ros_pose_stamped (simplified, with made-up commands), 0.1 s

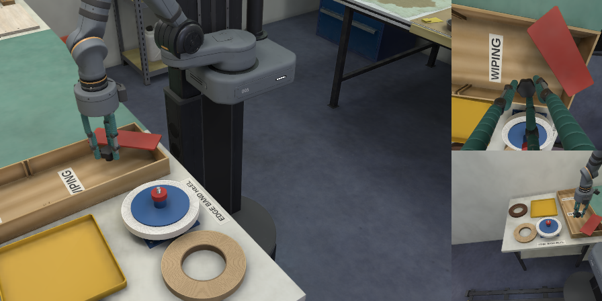R 77 -417 95, 1 0 -100, -79 62 0, 42. Base. Camera 1052 -700 833, -66 45 -61, 56 83 0
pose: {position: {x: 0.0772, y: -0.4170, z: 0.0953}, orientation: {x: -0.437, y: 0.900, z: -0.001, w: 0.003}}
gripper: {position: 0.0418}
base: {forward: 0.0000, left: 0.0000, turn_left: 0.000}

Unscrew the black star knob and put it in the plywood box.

pose: {position: {x: 0.0772, y: -0.4170, z: 0.0533}, orientation: {x: -0.437, y: 0.900, z: -0.003, w: 0.000}}
gripper: {position: 0.0289}
